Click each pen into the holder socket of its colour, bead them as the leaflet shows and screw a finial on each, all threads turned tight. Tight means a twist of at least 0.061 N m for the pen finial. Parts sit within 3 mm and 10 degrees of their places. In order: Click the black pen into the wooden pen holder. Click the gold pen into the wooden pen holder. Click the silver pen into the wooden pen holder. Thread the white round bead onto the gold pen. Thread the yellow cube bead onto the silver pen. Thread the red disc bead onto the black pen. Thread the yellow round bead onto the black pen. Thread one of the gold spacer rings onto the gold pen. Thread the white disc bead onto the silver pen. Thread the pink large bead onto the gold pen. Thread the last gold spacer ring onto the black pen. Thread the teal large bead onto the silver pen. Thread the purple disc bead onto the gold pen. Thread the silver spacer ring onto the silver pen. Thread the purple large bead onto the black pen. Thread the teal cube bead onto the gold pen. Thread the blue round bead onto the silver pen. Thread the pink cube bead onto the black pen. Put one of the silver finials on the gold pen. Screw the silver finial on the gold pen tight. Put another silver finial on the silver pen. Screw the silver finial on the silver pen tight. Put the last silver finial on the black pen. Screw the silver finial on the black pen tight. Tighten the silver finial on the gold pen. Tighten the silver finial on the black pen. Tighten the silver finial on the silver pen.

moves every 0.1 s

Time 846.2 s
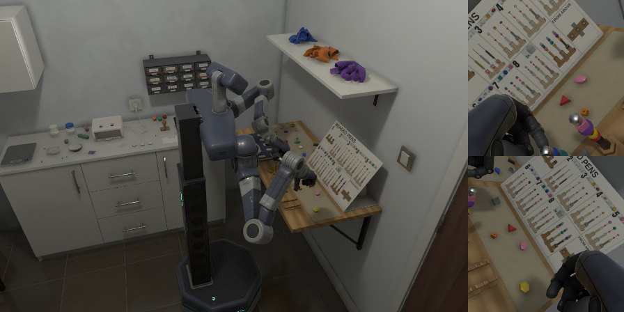C535 R573752549500600500569500573013t517527606i518566608m506543574r490540566l479539559e523756487 L559765616500600500400500496000t517465605i519443607m506456571r490460563l479461557e540700692

Lm500500497r500500497
Lm500500497r500500497l500500498
Lt502484491m500500497r500500497l500500498
hold
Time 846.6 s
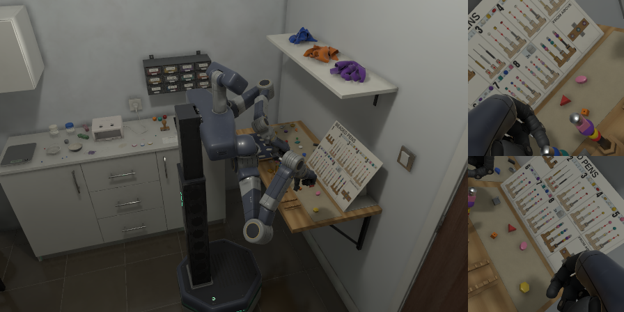C535 R573752549500600500569500573013t517527606i518566608m506543574r490540566l479539559e523756487 L559765616500600500400500496000t518464606i519443608m506456567r491460559l479460554e540700692

Lm500500497r500499498l500499498
hold
L498499500500501500500m500500497r499499498l500499498
L499499500500510500500
L499499500500522500500e482502524
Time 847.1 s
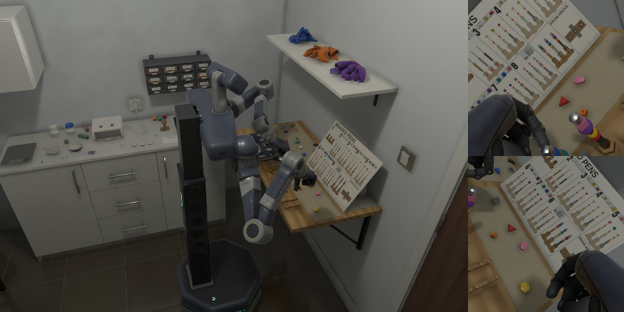C535 R573752549500600500569500573013t517527606i518566608m506543574r490540566l479539559e523756487 L559765616500600500400500502000t519464606i519443608m506456564r490459557l478459551e539700694

L499499500500528500500m500499499r500498499l500499499
L499499500500529500500
L499499500499520500500e483507518
L499500499499508500500
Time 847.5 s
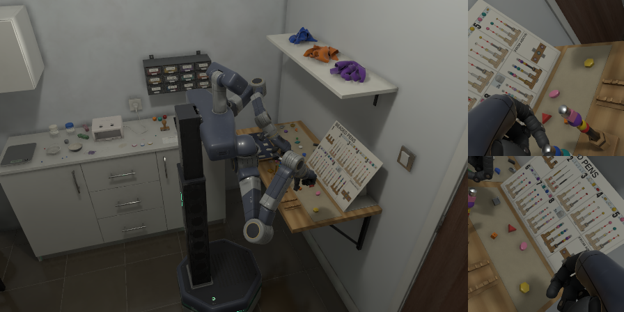C535 R573752549500600500569500573013t517527606i518566608m506543574r490540566l479539559e523756487 L559765616500600500408500538000t521464606i519442609m506455563r490458556l478458551e530703705

hold
L498500499
L498500499500501500500
L498500499500510500500i503517488
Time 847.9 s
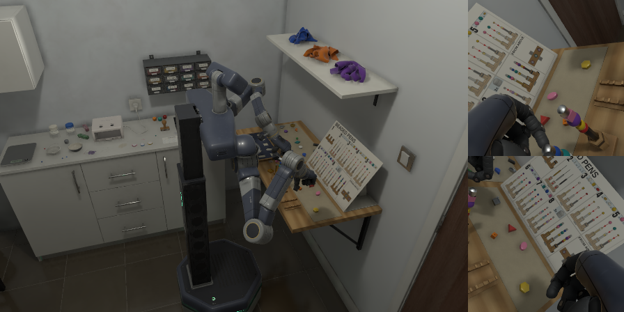C535 R573752549500600500569500573013t517527606i518566608m506543574r490540566l479539559e523756487 L559765616500600500409500540000t521464606i519442609m506455563r490457556l478458551e529703706

L499500499500520500500
L499500499500517500500e489503510
hold
hold
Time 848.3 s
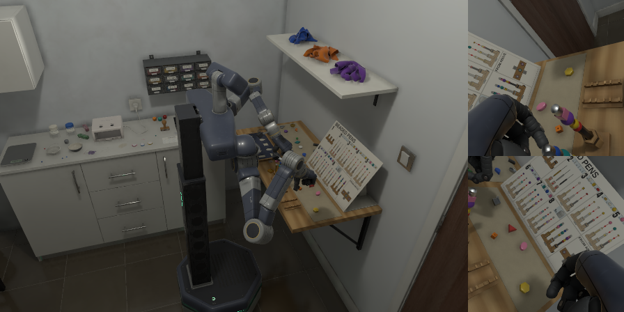C535 R573752549500600500569500573013t517527606i518566608m506543574r490540566l479539559e523756487 L560765616500600500419500558000t521464606i518442608m506455563r490457556l478458551e525704709

hold
L498500499500510500500
L498500499500518500500t497485491
L499500500500513500500
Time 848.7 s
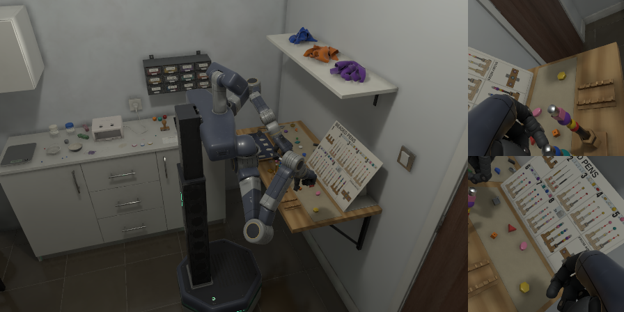C535 R573752549500600500569500573013t517527606i518566608m506543574r490540566l479539559e523756487 L560765616500600500427500568000t521464606i518442608m506455563r490457556l478458551e523706711

hold
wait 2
Lt498492496i502509495
Lt501500500i500501500
Lt500502500i500499500
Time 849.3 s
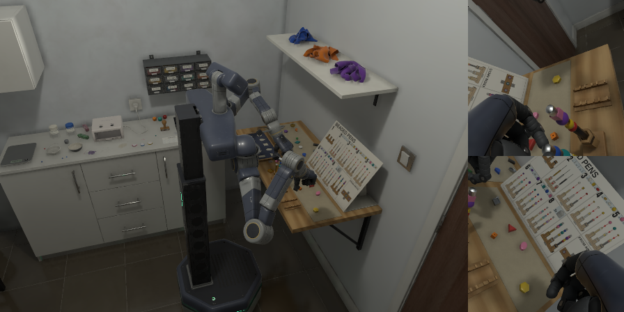C535 R573752549500600500569500573013t517527606i518566608m506543574r490540566l479539559e523756487 L560765616500600500430500571000t521464606i518442609m506455563r490457556l478458551e523706712

Lt500503501i499497500
Lt500504501i500496500
Lt499505500i499494499m500501503r500501502l500501501
Lt498504499i500496499m500501507r500503503l501503503
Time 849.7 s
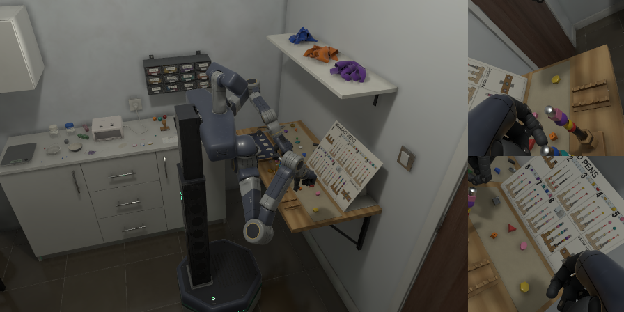C535 R573752549500600500569500573013t517527606i518566608m506543574r490540566l479539559e523756487 L560765616500600500430500571007t521469607i518438609m506455563r490458556l478458551e523706711

Lt498502499m500501509r500502506l500501504
Lt498500500r500501504l500501503
Lm500500505r500500503l500501506
Lr500500502
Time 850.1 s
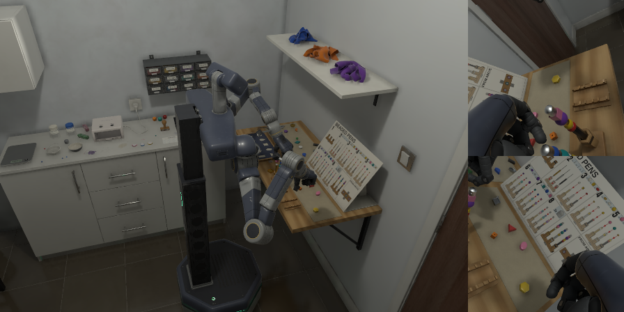C535 R573752549500600500569500573013t517527606i518566608m506543574r490540566l479539559e523756487 L560765616500600500430500571009t518470606i518436608m506457572r490460562l478461555e523706711

Lt499500500r500500502
Lm500500501r500500502
Lr500500502
Lr500500502
L498497500r500500502
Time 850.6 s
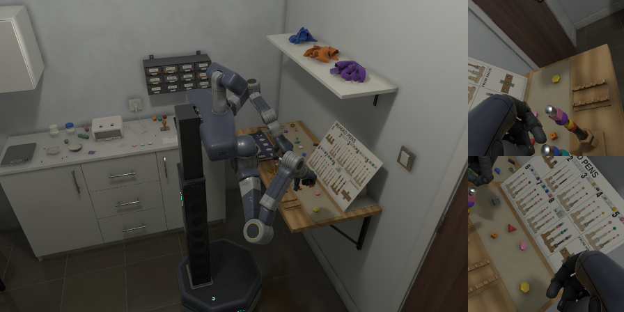C535 R573752549500600500569500573013t517527606i518566608m506543574r490540566l479539559e523756487 L560765616500600500430500571009t517470606i518435608m506457574r490460565l478461559e523706711

L498492500
L498485500e498490499
L499479501e496487500
L496478508500498500500e489489505
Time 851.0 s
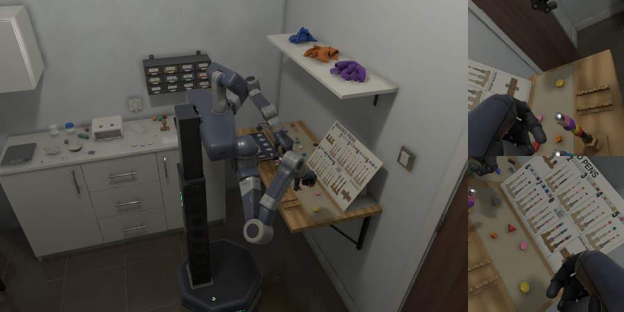C535 R573752549500600500569500573013t517527606i518566608m506543574r490540566l479539559e523756487 L560757616500600500430500571009t517470606i518435608m506457574r490460566l478461559e522703711

L492483521500496500500e477498514
L487489533500494500500e466515524
L484493542500492500500e456522526
L484496543500492500500e449515523
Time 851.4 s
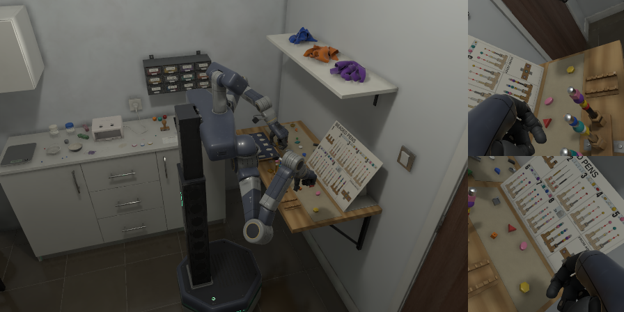C535 R573752549500600500569500573013t517527606i518566608m506543574r490540566l479539559e523756487 L554753632500600500423500563009t517470606i518435608m506457574r490460566l478461559e507707720

L485497540500493500500e448510517
L487497534500494501500e454510512
L489498528500495501500e461508507
L492499522501496500500e471508504
